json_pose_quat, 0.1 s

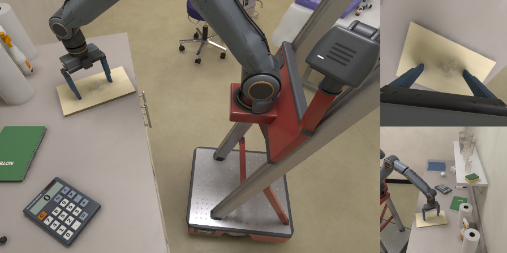R 682 -34 24, 0 0 -100, -65 -76 0, 128. Camera 221 636 698, 7 -60 -80, -99 -10 -1
{"arm": {"position": [0.682, -0.034, 0.024], "rotation": [0.000, 0.938, -0.348, 0.000], "gripper": 0.128}}

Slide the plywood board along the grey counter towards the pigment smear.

{"arm": {"position": [0.688, -0.071, 0.015], "rotation": [0.000, 0.911, -0.413, 0.000]}}
